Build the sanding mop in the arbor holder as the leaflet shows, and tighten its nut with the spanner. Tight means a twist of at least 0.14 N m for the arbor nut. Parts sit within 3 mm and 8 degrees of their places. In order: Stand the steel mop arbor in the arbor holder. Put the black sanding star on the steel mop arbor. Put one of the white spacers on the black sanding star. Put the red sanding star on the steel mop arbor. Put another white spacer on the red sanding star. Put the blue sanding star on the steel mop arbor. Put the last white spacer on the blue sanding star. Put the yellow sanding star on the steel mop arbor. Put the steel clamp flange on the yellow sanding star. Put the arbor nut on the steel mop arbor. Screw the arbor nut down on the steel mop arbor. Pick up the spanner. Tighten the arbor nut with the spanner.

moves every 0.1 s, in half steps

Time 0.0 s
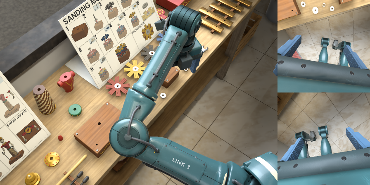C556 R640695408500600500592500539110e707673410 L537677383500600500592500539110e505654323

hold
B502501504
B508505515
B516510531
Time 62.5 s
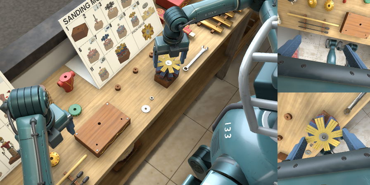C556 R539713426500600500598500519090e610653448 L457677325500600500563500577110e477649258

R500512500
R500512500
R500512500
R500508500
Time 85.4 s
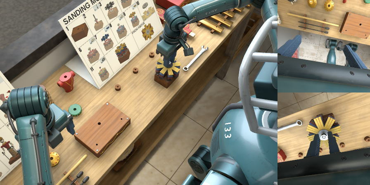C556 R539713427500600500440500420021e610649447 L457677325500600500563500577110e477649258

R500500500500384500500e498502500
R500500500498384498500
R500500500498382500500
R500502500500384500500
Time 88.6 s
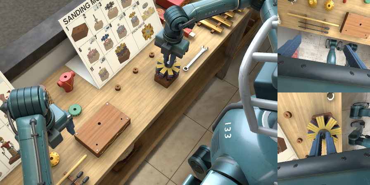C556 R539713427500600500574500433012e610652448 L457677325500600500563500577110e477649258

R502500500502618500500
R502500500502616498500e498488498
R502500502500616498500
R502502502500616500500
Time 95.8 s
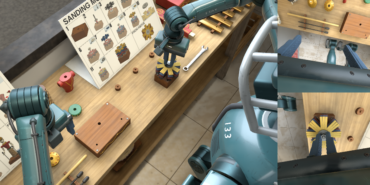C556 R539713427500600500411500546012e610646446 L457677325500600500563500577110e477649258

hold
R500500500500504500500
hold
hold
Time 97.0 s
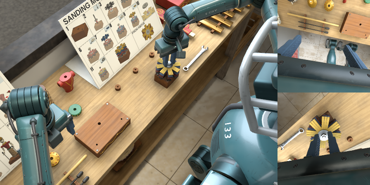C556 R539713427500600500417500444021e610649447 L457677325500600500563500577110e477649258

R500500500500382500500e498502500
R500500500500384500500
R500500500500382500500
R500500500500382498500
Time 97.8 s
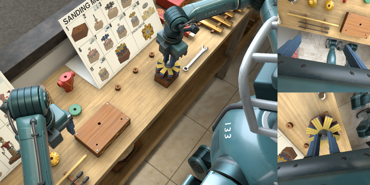C556 R539713427500600500570500428021e610651447 L457677325500600500563500577110e477649258

R500500500500384500500
R500500500500384500500e498502500
R500500500500382500500
R500500500498382498500
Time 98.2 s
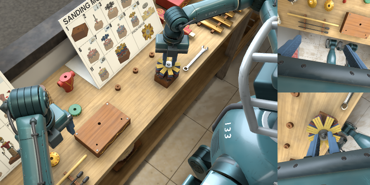C556 R539713427500600500600500507021e610653448 L457677325500600500563500577110e477649258

R500500500498384498500
R500500500500382500500
R500500500500382500500e500500500
R500500500500382500500
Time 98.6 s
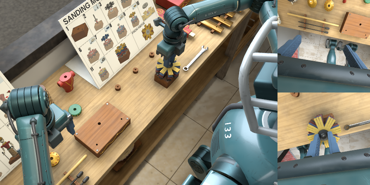C556 R539713427500600500558500581021e610654448 L457677325500600500563500577110e477649258

R500500500500384500500
R500500500500392500488
R500500500500430498500
R500498500500474500500
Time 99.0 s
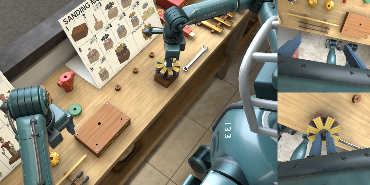C556 R539713427500600500500500600012e610655448 L457677325500600500563500577110e477649258

R500500500
R500500500500508500500
R500500500500548500496e496490497
R500500500500588500500
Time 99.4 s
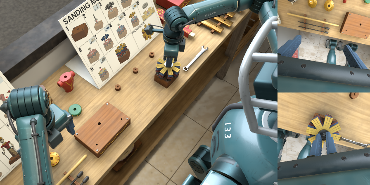C556 R539713427500600500523500597012e610655448 L457677325500600500563500577110e477649258

R500500500500608500500
R500500500500612500500
R500500500500614500500
R500500502502614500500e498488498
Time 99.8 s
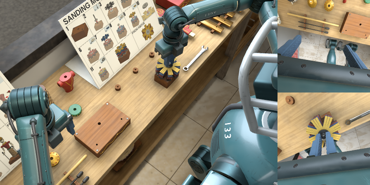C556 R539713427500600500587500549012e610654448 L457677325500600500563500577110e477649258

R500500502502614500500
R500500502502612500500
R500500502502614502500
R500500502502612500500
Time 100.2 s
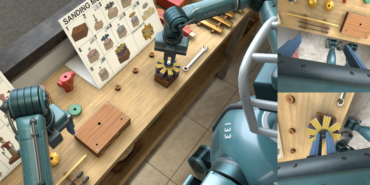C556 R539713427500600500597500478012e610653448 L457677325500600500563500577110e477649258

R500500502502612500500e498488498
R502500502502612500500
R502500502502612500500
R502500502502612500500
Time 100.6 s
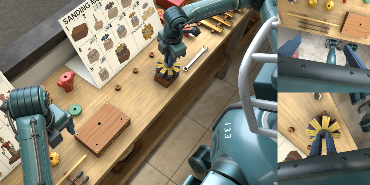C556 R539713427500600500540500408012e610651447 L457677325500600500563500577110e477649258

R502500502502614500500
R502500500502614500500e500488498
R502500500502614500500
R502500500502612500500
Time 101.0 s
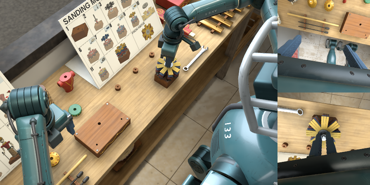C556 R539713427500600500458500409012e610650447 L457677325500600500563500577110e477649258

R502500502500612500500
R502500502500612500500e498490498
R500500500502612498500
R500500500502614498500
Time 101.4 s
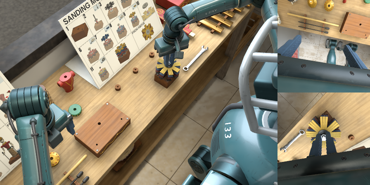C556 R539713427500600500405500470012e610648447 L457677325500600500563500577110e477649258

R502500500500612500500e499486496
R502500502500606500500
R500500500502566500500
R500500500502524498500
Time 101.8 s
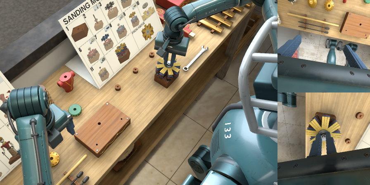C556 R539713427500600500404500529012e610646446 L457677325500600500563500577110e477649258

hold
R502500500500500500500
hold
hold
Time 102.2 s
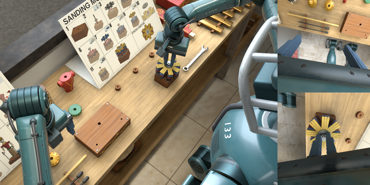C556 R539713427500600500405500530012e610646446 L457677325500600500563500577110e477649258

R500500500500500500515
R500500500500500500510
hold
hold
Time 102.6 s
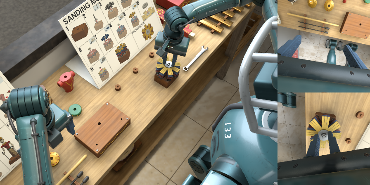C556 R539713427500600500405500530022e610646446 L457677325500600500563500577110e477649258

R502496502500500500512
R505482507
R516468514500502500500
R541474538500510500500
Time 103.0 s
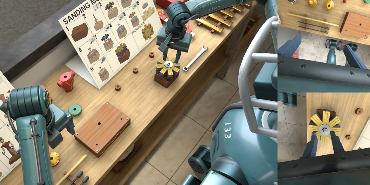C556 R542709429500600500405500532034e612645446 L457677325500600500563500577110e477649258

R568490560500518500500
R583510572500522498500
R585526574500524498500
R579544569500524500500
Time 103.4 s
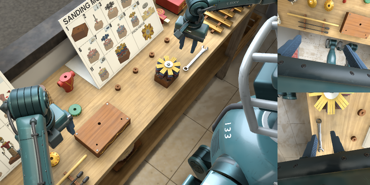C556 R557711442500600500411500545034e631650447 L457677325500600500563500577110e477649258

R574558565500524500500
R570564560500524500500e558528490
R563562555500522498500
R547546543502516500500
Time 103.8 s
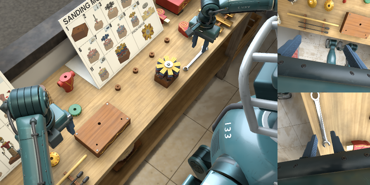C556 R574726456500600500421501562034e645656445 L457677325500600500563500577110e477649258

R530532528502510500500
R516516512
R507506505500502500500
hold
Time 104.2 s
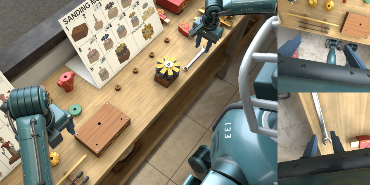C556 R577729459500600500423500564034e649659444 L457677325500600500563500577110e477649258

hold
hold
R496514497
R497530495
R499536496
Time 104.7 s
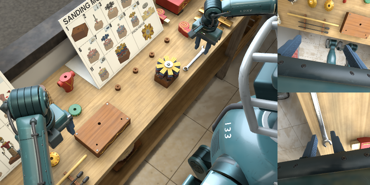C556 R577732459500600500423500564034e648659445 L457677325500600500563500577110e477649258

R498530498500500500466
R500518498
R500506500
hold
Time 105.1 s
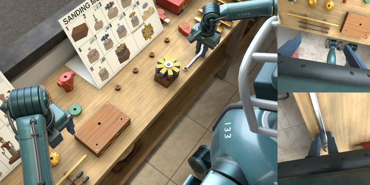C556 R577736458500600500423500564014e647660445 L457677325500600500563500577110e477649258

hold
hold
R500496500
R498478500
R494458501500494500500
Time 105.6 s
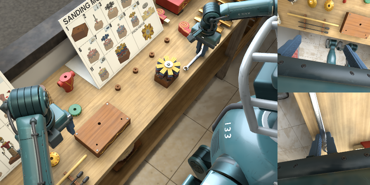C556 R577734458500600500423500564014e647660445 L457677325500600500563500577110e477649258

R488454502500468500500
R482460502500438498500
R473460502500414498500e479480505
R469458504498400500500e471476506
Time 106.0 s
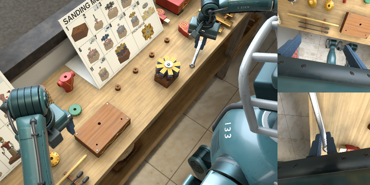C556 R573725459500600500404500528014e644657445 L457677325500600500563500577110e477649258

R467458506498394500500
R465458503500390500500
R466460499500392500500
R466464497498392500500
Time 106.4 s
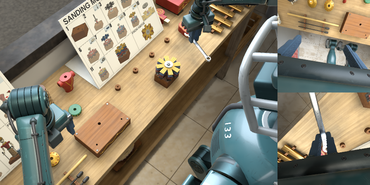C556 R565716460500600500413500450014e638654447 L457677325500600500563500577110e477649258

R469468494498392500500e467484504
R469474490500390500500e471484502
R466476481500390500500e471488502
R463482473498390500500e465494503
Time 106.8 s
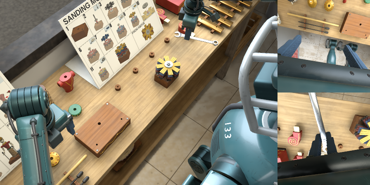C556 R558710457500600500478500403014e632651447 L457677325500600500563500577110e477649258

R464488465498392500500e467490502
R465494461500392500500
R469498459500394500500
R473502462498400500500
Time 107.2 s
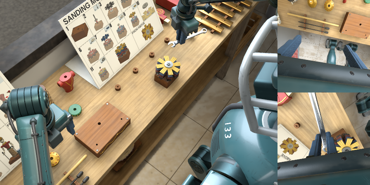C556 R551708449500600500555500416014e625649448 L457677325500600500563500577110e477649258

R476506466498426500500
R482512469500452500500
R486520472500476500500
R491524477500492500500
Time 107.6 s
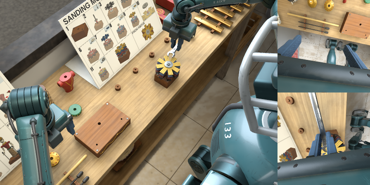C556 R546711443500600500583500445014e620651448 L457677325500600500563500577110e477649258

R496518485
R499508492
hold
hold
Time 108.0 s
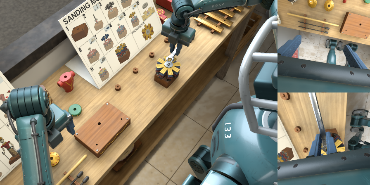C556 R546713440500600500584500445014e619651448 L457677325500600500563500577110e477649258

hold
R498502500
R498504498500498500500
R499502496500496500500
R499502496
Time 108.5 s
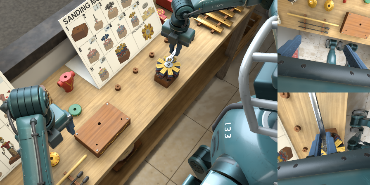C556 R546714440500600500584500446014e619652448 L457677325500600500563500577110e477649258

R499502496
R497502492
R497500490
R497500490
